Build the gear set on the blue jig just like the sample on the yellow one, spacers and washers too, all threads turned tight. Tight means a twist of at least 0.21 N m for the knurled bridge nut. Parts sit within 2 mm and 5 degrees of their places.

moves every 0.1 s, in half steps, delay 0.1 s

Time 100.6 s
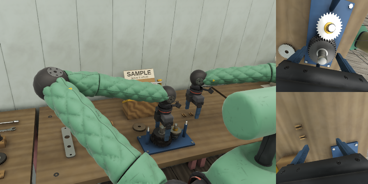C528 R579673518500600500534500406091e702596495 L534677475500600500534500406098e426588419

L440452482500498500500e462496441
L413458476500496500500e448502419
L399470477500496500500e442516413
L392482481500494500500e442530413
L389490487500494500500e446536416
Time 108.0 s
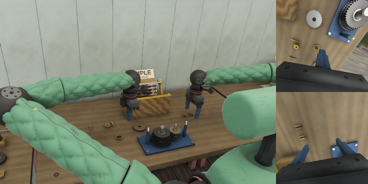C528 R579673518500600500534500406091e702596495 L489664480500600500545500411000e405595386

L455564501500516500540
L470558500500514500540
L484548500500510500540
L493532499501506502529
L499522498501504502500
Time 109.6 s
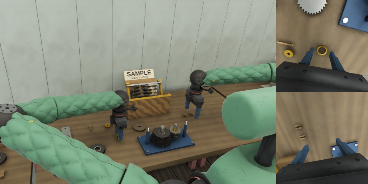C528 R579673518500600500534500406091e702596495 L480690480500600500534500406052e401606386

L502508499
L501504497
L501500497
hold
L502496499502500499460
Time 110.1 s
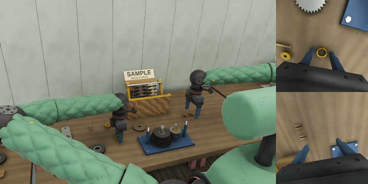C528 R579673518500600500534500406091e702596495 L480692480499600500534500406052e401607386

L502496499500500500460
L499498498500500500460
L500498500500500500460
L501498497500500500490
L501498497500500500490
L501496497500500500490
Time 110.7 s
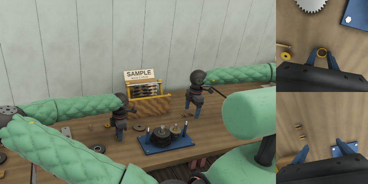C528 R579673518500600500534500406091e702596495 L480692480500600500534500406034e401607386

L502482499
L506462499
L514436497e507476505
L528416497e512464510
L547410495e520456521
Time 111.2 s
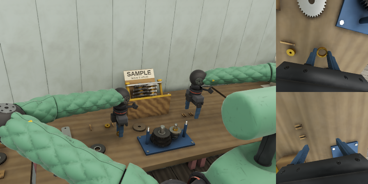C528 R579673518500600500534500406091e702596495 L482681480500600500534501406034e402602385

L564416493e527456533
L576428493e530458543
L585438493e534460550
L591448492e539460556
L596456489e543462559
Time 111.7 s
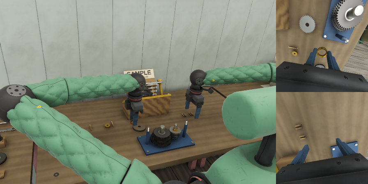C528 R579673518500600500534500406091e702596495 L503663478499600500534500406034e410590394

L601464489e546466564
L599474490e549470567
L593482491e548474565
L581494491e545482560
L564506493e536494551
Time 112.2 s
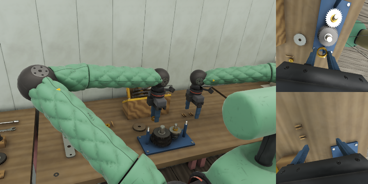C528 R579673518500600500534500406091e702596495 L527657476499600500534500406034e423580409

L545516494e527504542
L525518496e513510529
L510514497e505512518
L503508496e502512512
Le498510508
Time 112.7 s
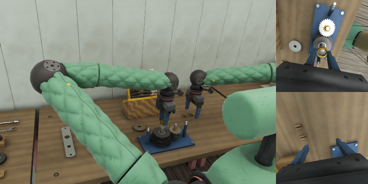C528 R579673518500600500534500406091e702596495 L534661475500600500534500406034e427580414

hold
hold
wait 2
L496498497
L495498496
hold
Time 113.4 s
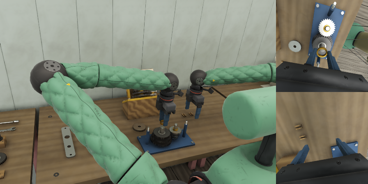C528 R580673518500600500534500406091e702596495 L534662475500600500534500406034e427580415

hold
hold
L499508498
L498520496
L498522496
L499520498
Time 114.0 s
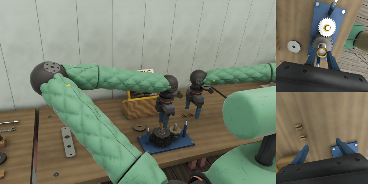C528 R580673518500600500534500406091e702596495 L534665475500600500534500406034e426582415

L501522497e499514512
L500526496e499514512
L499528498e500518513
L499530498e500522516
L499526498e499522514
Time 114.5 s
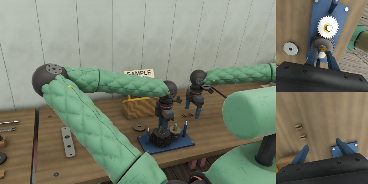C528 R580673518500600500534500406091e702596495 L534673475500600500534500406034e427585418

L499516498e499516512
L498506496e499512507
Le498508505
hold
hold
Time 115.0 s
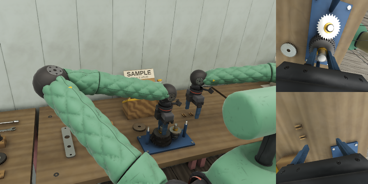C528 R580673518500600500534500406091e702596495 L534675475500600500534500406034e426586418

L499500498500500500513
hold
hold
hold
L498494496
L496478497
